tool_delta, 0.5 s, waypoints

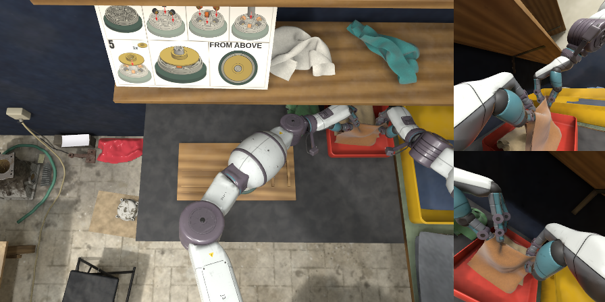R 558 1091 379, 0 99 12, -1 -12 99, 0, tips 21 51 151, 30 69 154, 6 68 152. L 449 1079 387, 75 67 -2, -54 59 -60, 0, tips 22 -47 154, 30 -64 155, 6 -60 154. Base. Camera 1209, 0 97 26, 100 0 0

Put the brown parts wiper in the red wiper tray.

R500541548504500501500t503515494i499489495m500499499 L439492526495503481500t502476491i499516493m501507496 B500500500
